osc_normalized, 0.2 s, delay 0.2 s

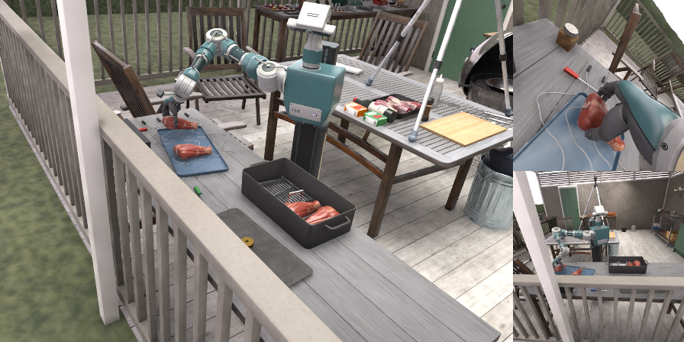R 203 -560 80, -1 0 -100, -50 -87 1, 69, tips 15 5 125, 25 92 125, 6 87 125, -10 42 57, -21 41 52. Base. Camera 1690 469 888, -80 -32 -50, -42 90 8

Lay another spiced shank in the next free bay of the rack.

[0.144, 0.166, 0.194, -0.001, -0.007, 0.213, -0.13, 0.000, 0.000, 0.000, 0.000, 0.000, 0.000, 0.000, 0.000, 0.000, 0.000, 0.000, 0.000, 0.000, 0.000, 0.000, 0.000, 0.000, 0.000]
